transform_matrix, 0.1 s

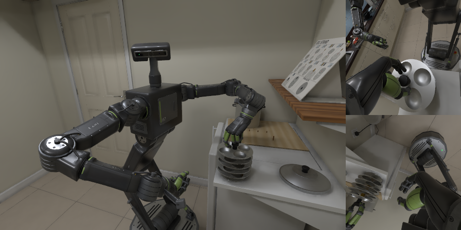R 330 -208 974, 4 100 5, -12 6 -99, 17, tips 15 31 124, 23 63 125, 6 63 125, -10 40 66, -21 39 60. L 436 66 1030, 5 13 -99, 58 81 14, 45, tips 15 -17 124, 24 -76 125, 7 -77 125, -10 -40 66, -21 -39 59. Base. Camera 636 -702 1450, -55 76 -34, 82 57 -4
right matrix: 0.992 -0.120 0.035 0.330 -0.029 0.056 0.998 -0.208 -0.122 -0.991 0.052 0.974; gripper: 0.017; thumb: 0.015 0.031 0.124; index: 0.023 0.063 0.125; middle: 0.006 0.063 0.125; ring: -0.010 0.040 0.066; little: -0.021 0.039 0.060
left matrix: -0.816 0.576 0.053 0.436 0.577 0.806 0.132 0.066 0.033 0.138 -0.990 1.030; gripper: 0.045; thumb: 0.015 -0.017 0.124; index: 0.024 -0.076 0.125; middle: 0.007 -0.077 0.125; ring: -0.010 -0.040 0.066; little: -0.021 -0.039 0.059
base: 0.000 0.000 0.000

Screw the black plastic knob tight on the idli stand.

right matrix: 0.992 -0.120 0.036 0.331 -0.029 0.054 0.998 -0.209 -0.121 -0.991 0.050 0.974
left matrix: -0.987 0.159 0.015 0.436 0.159 0.967 0.201 0.065 0.017 0.200 -0.980 1.031; thumb: 0.015 -0.016 0.124; middle: 0.006 -0.077 0.125; little: -0.021 -0.040 0.059
